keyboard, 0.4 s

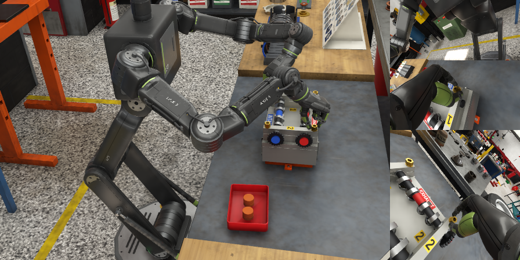R 320 857 1226, 0 100 0, 99 0 15, 7, tips 14 32 124, 16 64 125, 7 45 63, -10 43 56, -22 42 51. L 223 860 1469, -1 100 0, 85 1 53, 6, tips 20 -33 123, 15 -63 124, 6 -45 63, -10 -43 56, -22 -42 51. Base. Camera 1026, -4 57 82, 100 7 0

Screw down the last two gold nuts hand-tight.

R> s1 z8 thumb 1 -3 1 index -1 3 0 middle 0 -2 9 ring 0 -2 8 little 0 -1 5 L> s1 z5 thumb 0 1 0 index 0 -1 0 B 0 0 -0.1
